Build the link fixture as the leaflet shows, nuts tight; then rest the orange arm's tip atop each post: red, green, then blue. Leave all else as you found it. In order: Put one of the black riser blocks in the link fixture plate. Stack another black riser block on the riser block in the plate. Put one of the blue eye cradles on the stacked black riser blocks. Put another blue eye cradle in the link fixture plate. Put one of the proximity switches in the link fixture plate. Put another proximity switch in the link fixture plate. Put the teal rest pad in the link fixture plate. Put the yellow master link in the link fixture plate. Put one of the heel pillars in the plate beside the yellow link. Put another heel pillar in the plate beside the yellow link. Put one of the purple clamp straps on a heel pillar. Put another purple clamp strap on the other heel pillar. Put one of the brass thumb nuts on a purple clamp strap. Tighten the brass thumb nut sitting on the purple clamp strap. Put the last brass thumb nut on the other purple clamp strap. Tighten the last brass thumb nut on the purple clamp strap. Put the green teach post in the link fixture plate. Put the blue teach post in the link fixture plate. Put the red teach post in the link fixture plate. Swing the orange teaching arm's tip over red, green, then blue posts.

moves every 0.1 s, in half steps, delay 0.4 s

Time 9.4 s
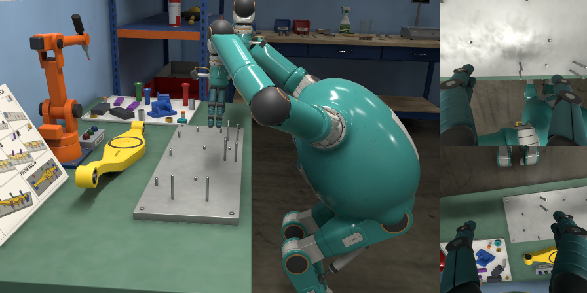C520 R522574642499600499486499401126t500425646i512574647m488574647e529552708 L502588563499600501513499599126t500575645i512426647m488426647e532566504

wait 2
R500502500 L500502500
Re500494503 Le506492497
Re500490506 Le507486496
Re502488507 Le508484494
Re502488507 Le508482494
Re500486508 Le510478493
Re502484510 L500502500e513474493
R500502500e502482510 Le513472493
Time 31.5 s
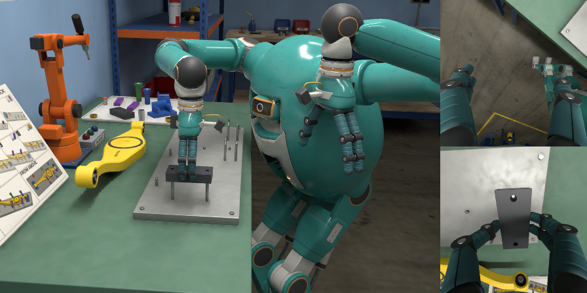C520 R485604500499600498494498400044t500471645i512532647m488532647e468547574 L553572448500600500455499590126t500575645i512426647m488426647e623538461

hold
R500508500
R500522500
R500536500
R500546500
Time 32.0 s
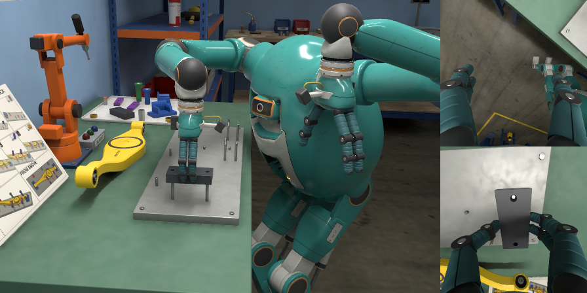C520 R485605500499600498494498400044t500471645i512532647m488532647e467548574 L553572448500600500455499590126t500575645i512426647m488426647e623538461

R501546501
R501538501
R500524500e501508499
R500512500e501500499
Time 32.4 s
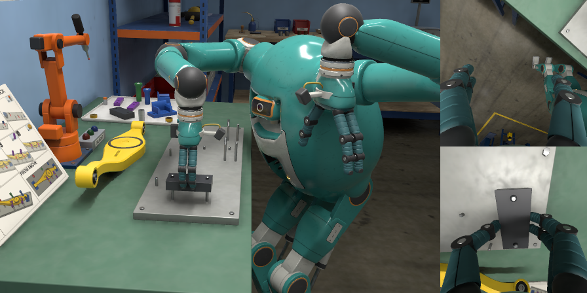C520 R485611500499600498494498400044t500471645i512532647m488532647e467551574 L553572448500600500455499590126t500575645i512426647m488426647e623538461

hold
hold
hold
Rt500512497i500488497m500488497
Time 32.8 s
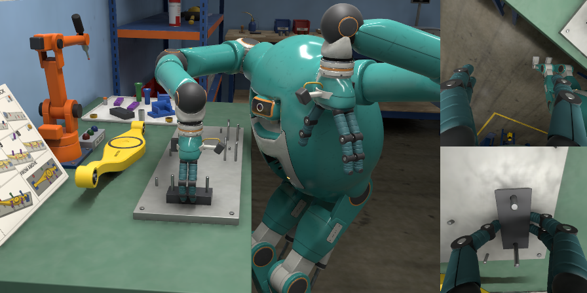C520 R485619500499600498494498400044t500471645i512532647m488532647e467555574 L553572448500600500455499590126t500575645i512426647m488426647e623538461

Rt500501500i500499500m500499500
Rt500499500i500501500m500501500
R500496500t500498500i500503500m500503500
R499482501t500497500i500504500m500504500
R497464506t500491500i500507500m500507500
R492440520500502500500t500490501m500507500
R484424540500504500500m500505500
R470430568500508500500e453456563
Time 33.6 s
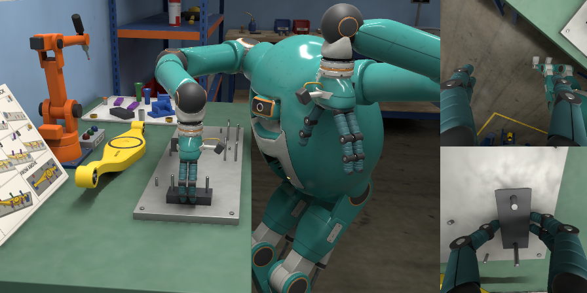C520 R485618500500600498494498400049t500468645i512535647m488534647e467555574 L553572448500600500455499590126t500575645i512426647m488426647e623538461

R461448593500510500500e442464586
R454474611503512500500e441480602
R450494621503514500500e444494613
R447502624501514499500e452500623
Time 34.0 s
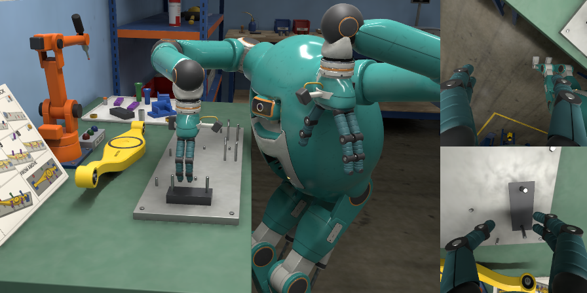C520 R483604506499600497492497400065t500459646i512540647m488541647e463549578 L553572448500600501455499590126t500575645i512426647m488426647e623538461

R447506627503514497500e463502625
R449506625501514499500e476500629
R449508625501514499500e487502632
R449506625503512500500e500498633
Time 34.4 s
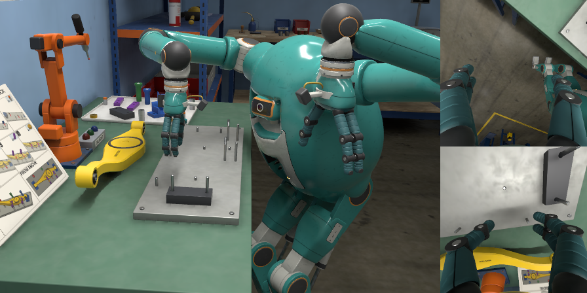C520 R472600531498600498482497402066t500458646i512541647m488541647e451543600 L553572448500600501455499590126t500575645i512426647m488426647e623538461

R449504625503512500500e513498631
R450504624501514499500e527492628
R452506623501514499500
R449504623501514499500
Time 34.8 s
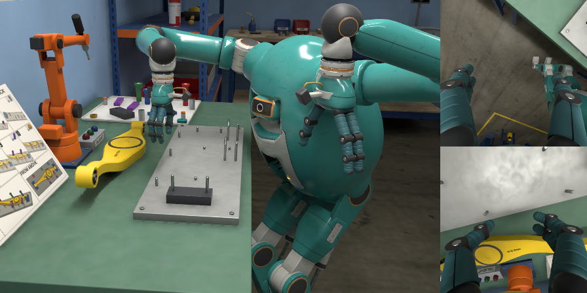C520 R460601563499600498471498404066t500458646i512541647m488541647e445543637 L553572448500600501455499590126t500575645i512426647m488426647e623538461

R450506624501514499500
R449504625503512500500
R449504625503512500500
R449504623501514499500
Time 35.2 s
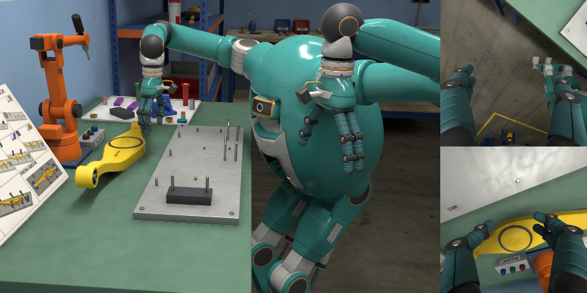C520 R450602587499600498462498407066t500458646i512541647m488541647e451542659 L553572448500600501455499590126t500575645i512426647m488426647e623538461

R450504621500514500500
R450504624501514501500
R449504625503514500500
R449504625501514499500
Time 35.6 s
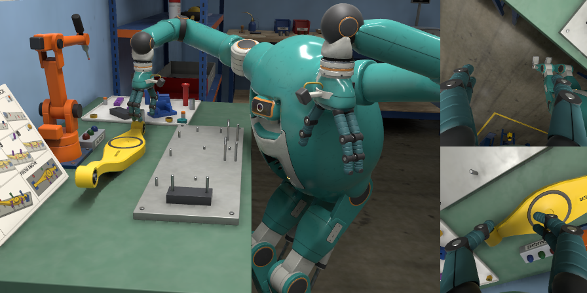C520 R438603615500600499453499412066t500458646i512541647m488541647e465539682 L553572448500600501455499590126t500575645i512426647m488426647e623538461

R449504623500512500500
R449506623501512501500
R447506621501514501500
R443504623501514501500
